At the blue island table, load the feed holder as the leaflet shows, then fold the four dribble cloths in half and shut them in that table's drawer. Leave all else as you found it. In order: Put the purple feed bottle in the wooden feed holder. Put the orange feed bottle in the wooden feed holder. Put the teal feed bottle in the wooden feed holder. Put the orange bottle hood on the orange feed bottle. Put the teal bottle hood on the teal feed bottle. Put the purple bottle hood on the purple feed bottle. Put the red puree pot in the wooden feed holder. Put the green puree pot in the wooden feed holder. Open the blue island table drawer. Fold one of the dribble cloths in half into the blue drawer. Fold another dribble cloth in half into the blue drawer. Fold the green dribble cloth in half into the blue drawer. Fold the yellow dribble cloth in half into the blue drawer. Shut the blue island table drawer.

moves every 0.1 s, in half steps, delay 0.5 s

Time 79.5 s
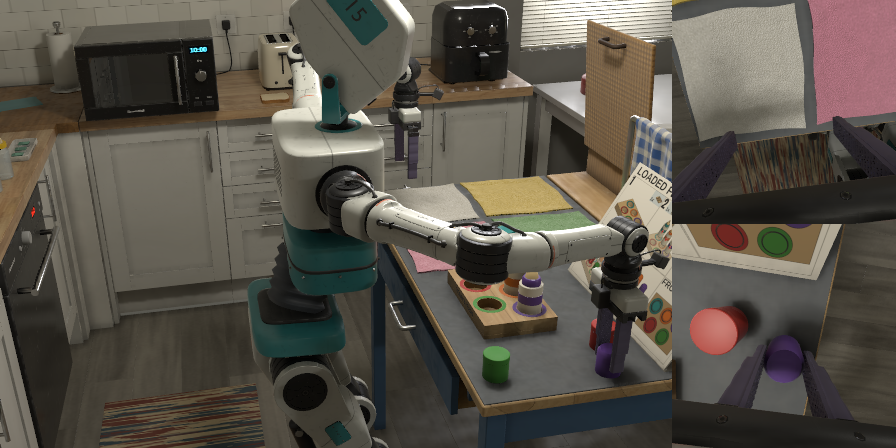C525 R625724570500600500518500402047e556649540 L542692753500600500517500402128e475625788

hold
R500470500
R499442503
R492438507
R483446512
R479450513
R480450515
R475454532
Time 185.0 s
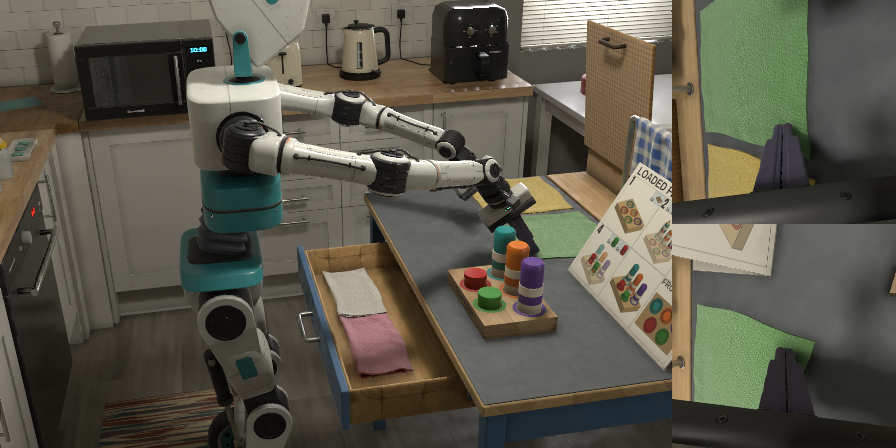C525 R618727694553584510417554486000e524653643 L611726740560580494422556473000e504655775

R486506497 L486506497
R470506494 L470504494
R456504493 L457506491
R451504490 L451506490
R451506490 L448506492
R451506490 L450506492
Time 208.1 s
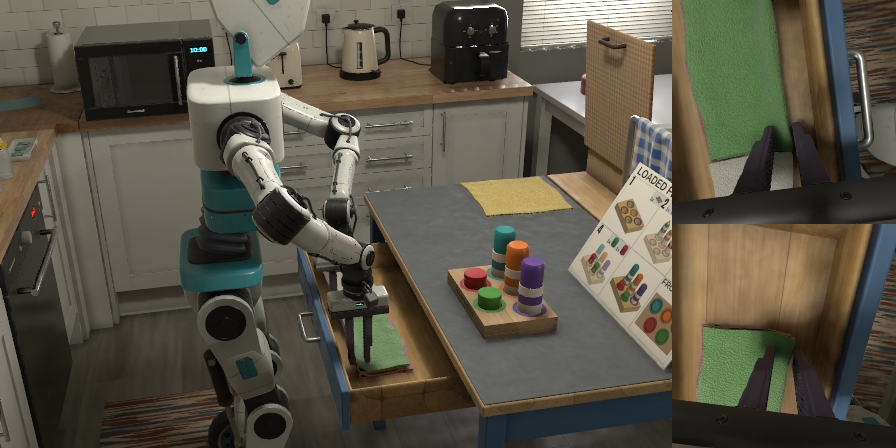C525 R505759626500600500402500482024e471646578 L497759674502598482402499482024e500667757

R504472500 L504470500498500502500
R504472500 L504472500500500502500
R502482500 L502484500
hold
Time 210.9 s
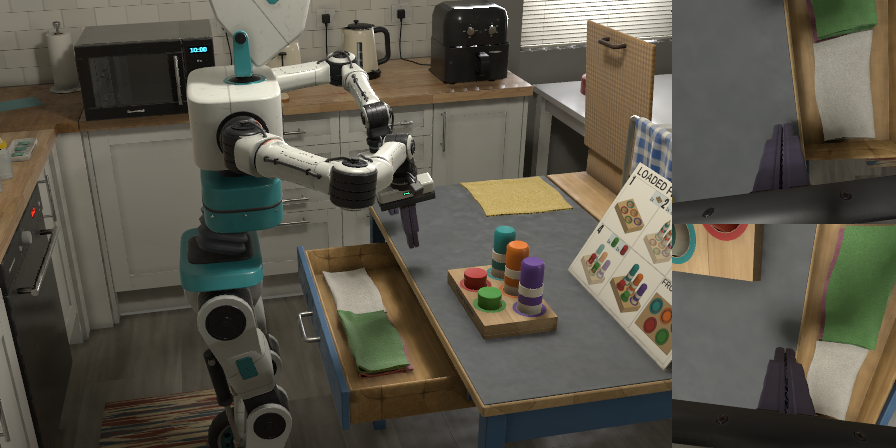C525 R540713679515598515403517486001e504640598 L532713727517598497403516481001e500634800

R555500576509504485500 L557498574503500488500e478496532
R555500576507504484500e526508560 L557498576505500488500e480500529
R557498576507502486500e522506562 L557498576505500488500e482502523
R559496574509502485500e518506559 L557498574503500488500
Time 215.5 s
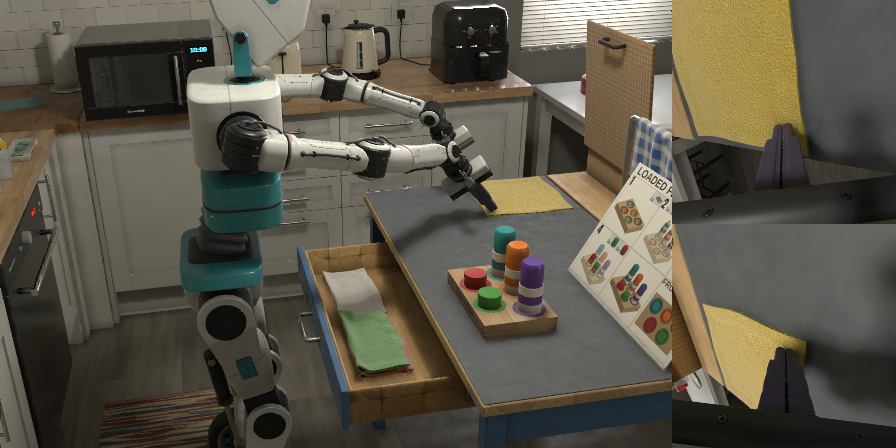C525 R604726760557574535420559505001e516659683 L597727807550586510415551484000e493648813

R460506471 L460504473
R460506471 L460504473
R460506471 L460504473
R460506471 L460504471
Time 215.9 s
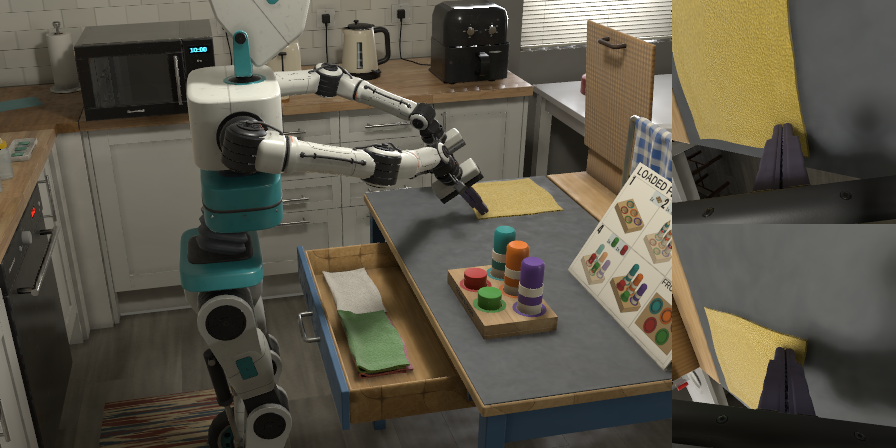C525 R596726755557574535420560505001e521658668 L590727801550586510415551485000e488646819

R460506471 L460504473
R460506469 L460504471
R460506469 L460504473
R460506471 L460504471e493492508
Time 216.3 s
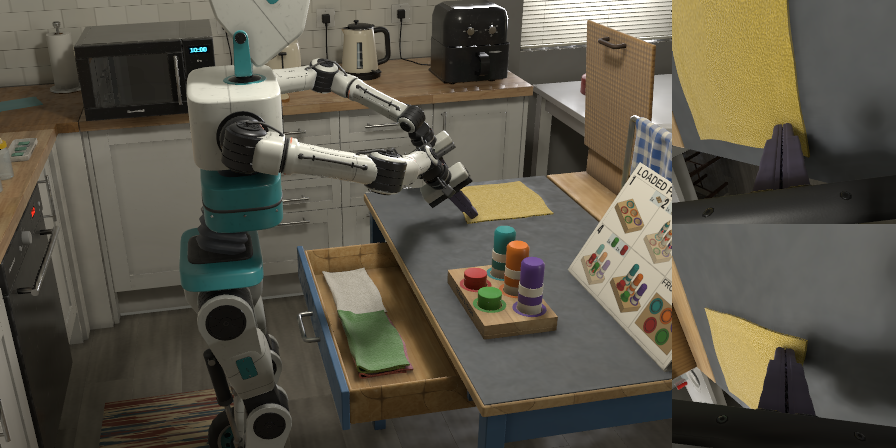C525 R588726749557574535420560505001e523658657 L581727795550586510415551485000e485644823

R460506471e498496468 L460504471
R460506471 L460504473
R458506469 L458504473
R460506471 L460504475
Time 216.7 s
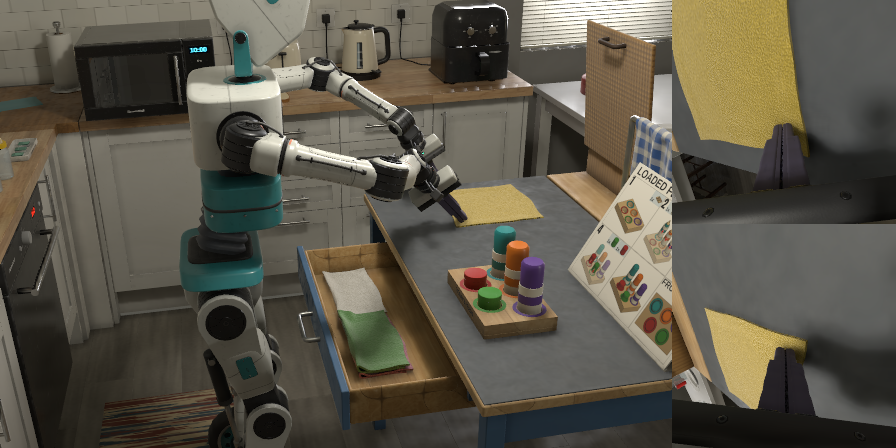C525 R580726743557574535420560505001e523658649 L573727789550586510415551485000e483644825

R460506477 L459504479
R459506485 L459504485
R457506489 L459504489
R457506489 L459504491
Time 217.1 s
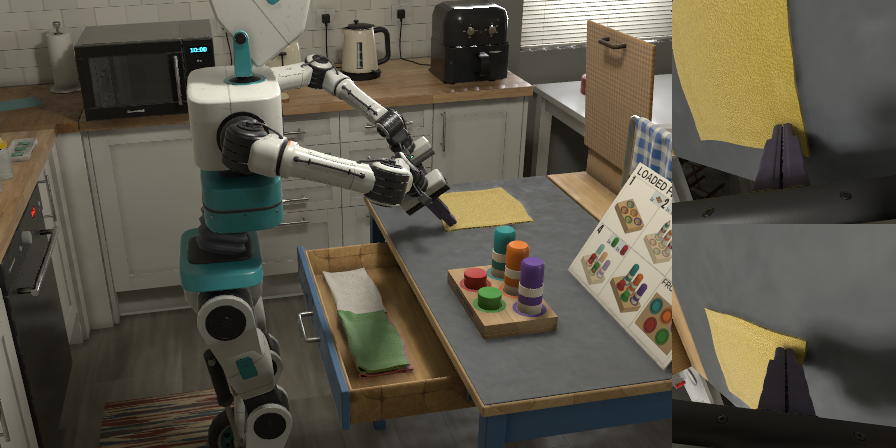C525 R571726737557574535420560505001e522658641 L565727783550586510415551485000e482642827

R457506489 L457504491
R457506489 L457504491
R455506489 L458504493
R457506489 L459504491
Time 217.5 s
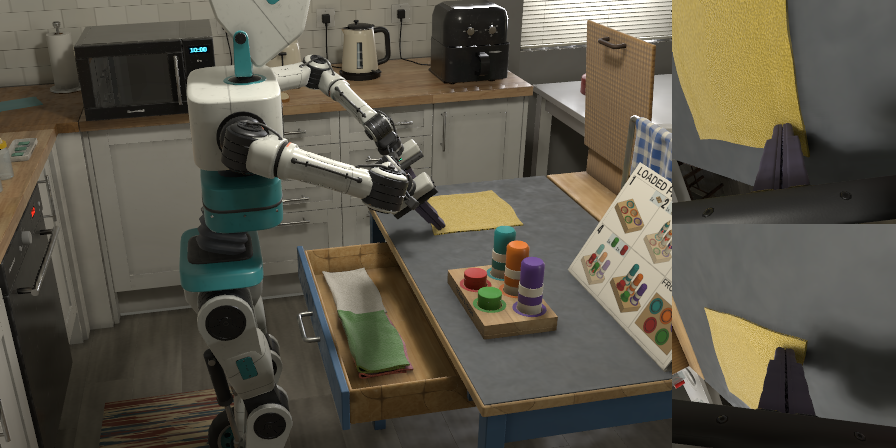C525 R563726733557574535420560505001e521659636 L557727779550586510415551485000e480643828

R457506489 L457504491
R457506489e498502494 L459504491
R459506491 L460504493
R465506491 L466504494
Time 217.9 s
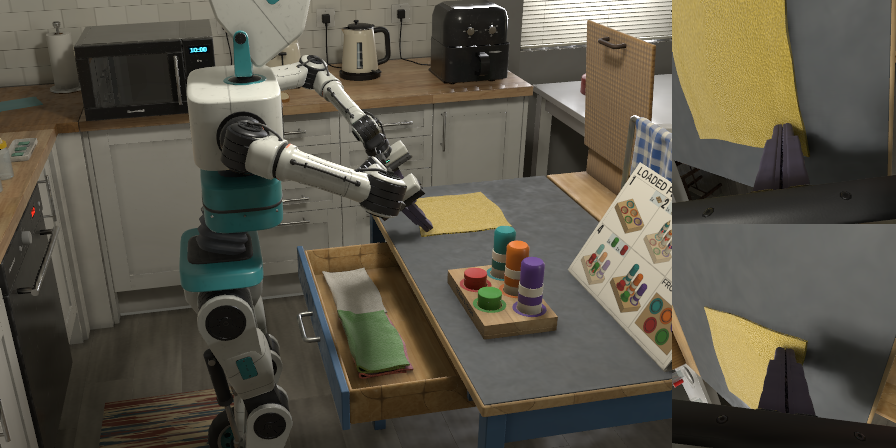C525 R555726731557574535420560505000e520661634 L548727777550586509415551484000e477643831

R476506494 L478502496
hold
hold
hold
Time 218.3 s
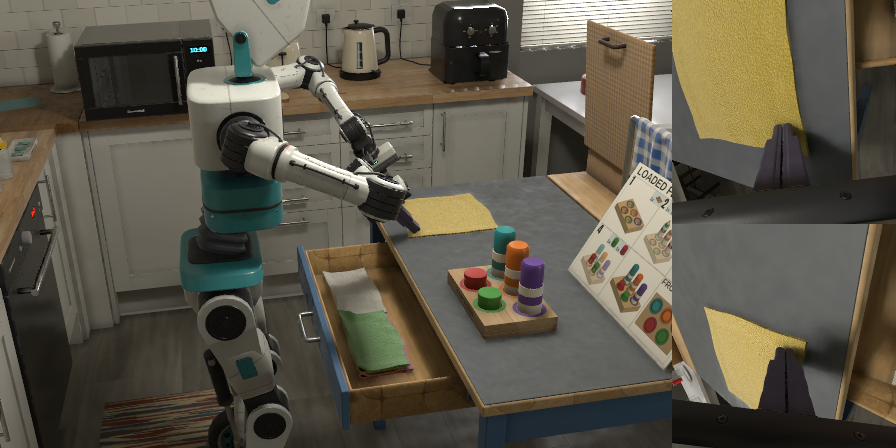C525 R547726729557574535420560505000e519662632 L541727775550586509415551484000e475644832

R498490500 L500488500
R502476500498498506540 L506474502500500502540
R518478501493498514540 L522476506499500510540
R534492502488496521540 L532490506497500518540e519472487
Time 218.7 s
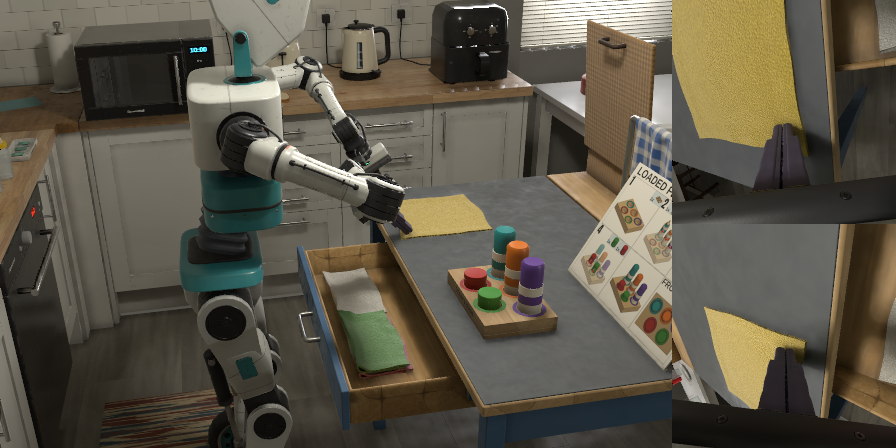C525 R542726728557574535420560505000e519663632 L535727774550586509415551484000e474645833

R540498505486494525540 L538494505494500522540
R538496505486494525529 L538494507496500522540
R538494505486494525500 L536494507496500522500
R538496505484494527500 L536496507496500522500
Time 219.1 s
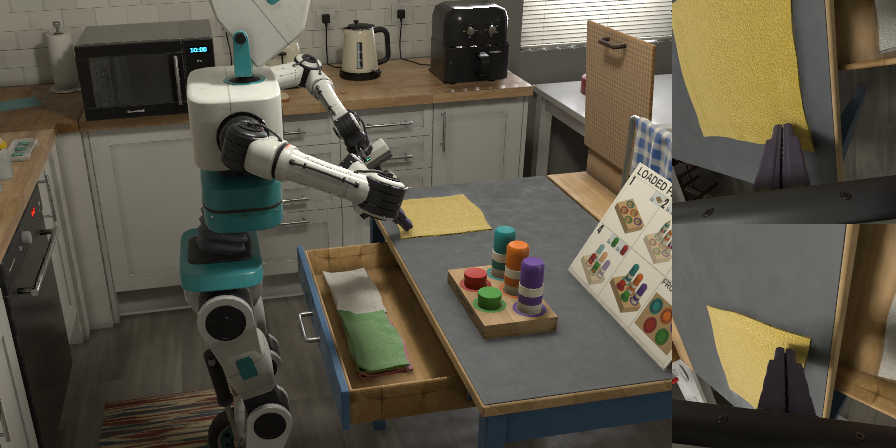C525 R542723728555576534418557503001e519661632 L536724774548587509414549484001e473643833

R538496503484496527500 L538496505496500522500
R536494503486496525500 L536494507496500522500
R536494501486494525500 L534494506496500522500
R538496503484494525500 L536494507497500520500
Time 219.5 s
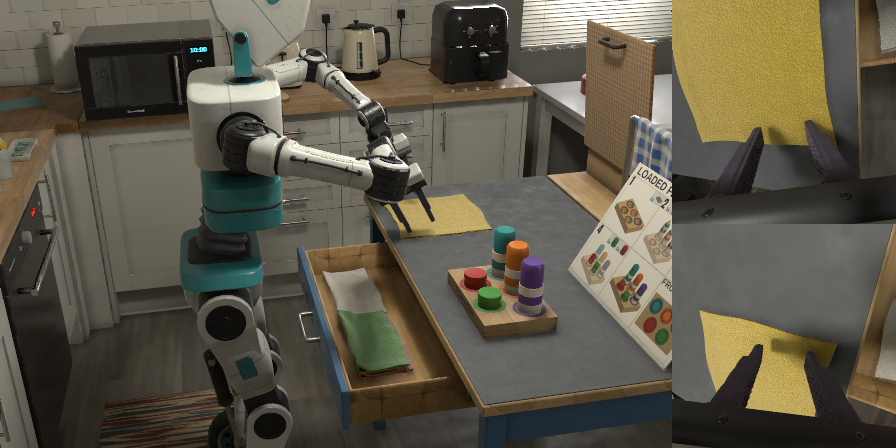C525 R551722729538588527409541494055e522653635 L544722776533594507407534483056e478638830

R538496503484494525500 L536494507497500520500
R534494502486496521500 L534494506497500520500
R522494500491498511500 L520496503497500512500
hold
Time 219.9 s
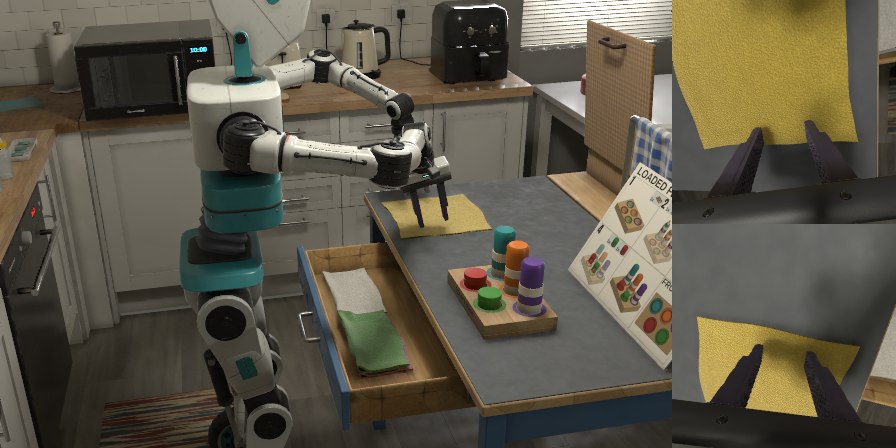C525 R559721729518597518403520487055e524648645 L552721777516599504403516482056e485638823

R502500498500500500500
hold
hold
hold
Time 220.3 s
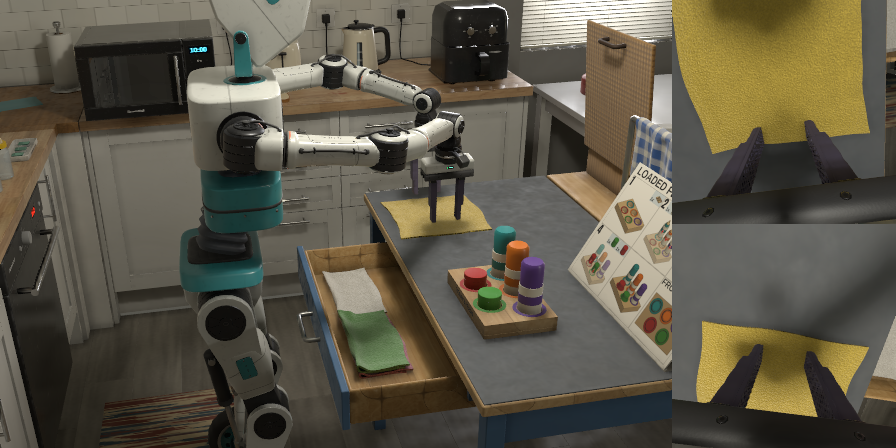C525 R566720730500600508402502482055e524647662 L559720778501600501402501482056e493639813

hold
R500512502 L498512500
R498526506500502498500 L496526502
R495530508 L496532504
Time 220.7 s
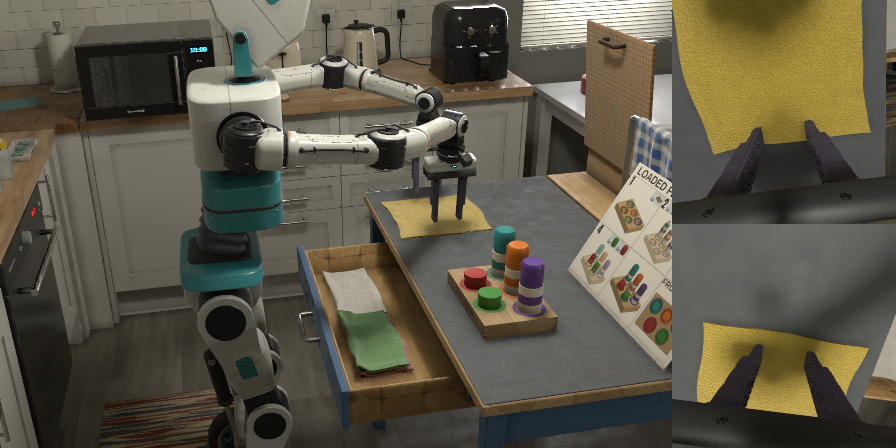C525 R567719730498600507402499482055e524647665 L560720778500600500402500482056e494639812

R498528506 L496528504
R498522504 L498520502
R500514502 L500514500e500498498
R500510500 L500512500
R500510500 L500510500
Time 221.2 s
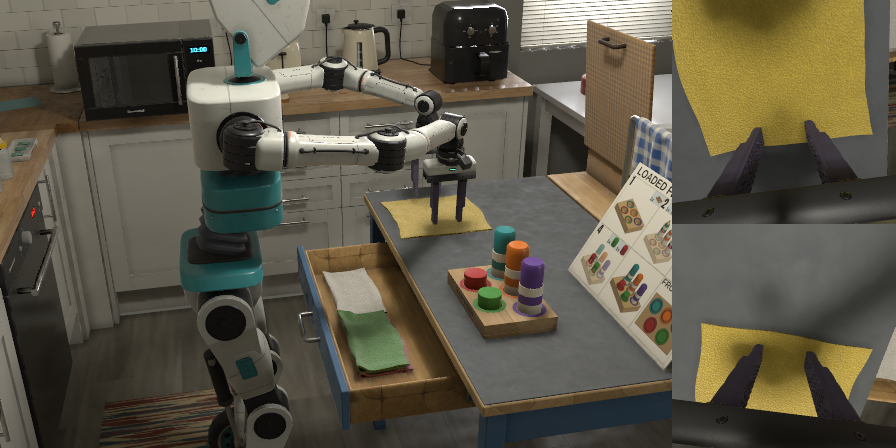C525 R567722731499600507402500482055e523648665 L559723779500600500402500482056e494641812

R500508500498500500500 L500508500
hold
hold
R500504500500500500497 L500504500500500500497
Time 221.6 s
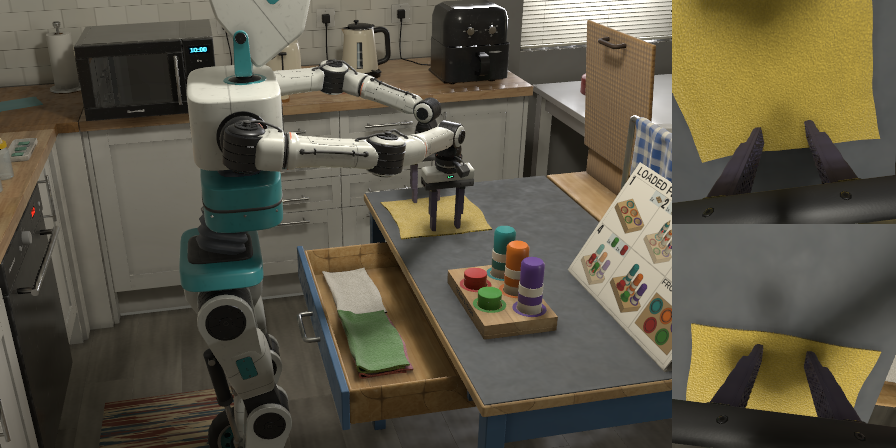C525 R566727732499600507402500483055e523650667 L559727779500600500402500482056e493643812

hold
hold
hold
R500504500500500500497 L500504500500500502497
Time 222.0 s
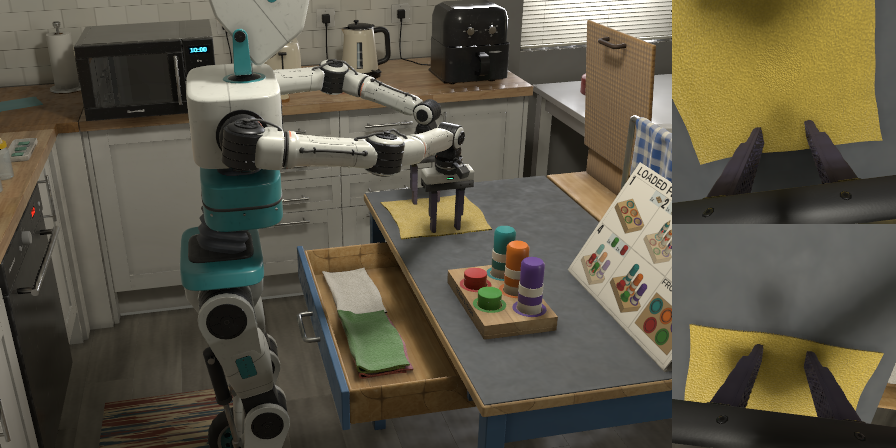C525 R566728732499600506402501483055e522650668 L559728779500600500402501482056e494643812

hold
R500504500500500500497 L500504500500500500497
hold
R502504500502500500497 L500504500500500500497
hold
